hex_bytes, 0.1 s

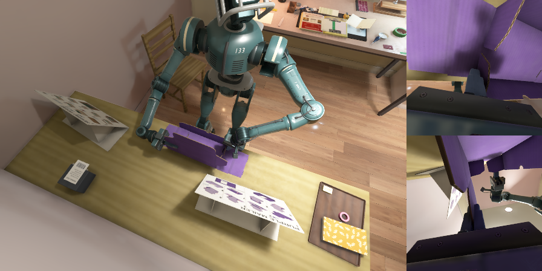R -159 886 392, 92 -1 -39, 39 0 92, 3. L 126 968 410, -23 97 9, -90 -24 37, 0. Base. Camera 1007, -2 89 45, 100 2 0

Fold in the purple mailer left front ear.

800800800800800800FEE7FF89582482F7FF7FFFF5800800800
